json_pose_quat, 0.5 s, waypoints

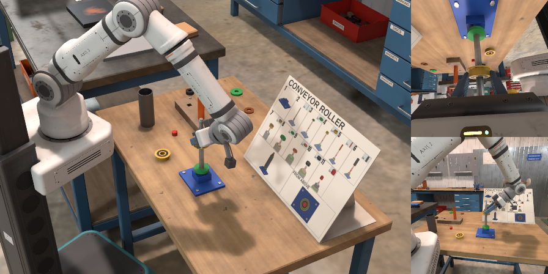R 252 -390 960, 24 73 -64, -95 32 1, 43. Camera -757 -1294 1943, 61 54 -59, 66 -75 0
{"arm": {"position": [0.252, -0.390, 0.960], "rotation": [0.342, -0.528, 0.736, 0.250], "gripper": 0.043}}

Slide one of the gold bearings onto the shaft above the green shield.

{"arm": {"position": [0.252, -0.391, 0.877], "rotation": [0.341, -0.532, 0.734, 0.248], "gripper": 0.034}}
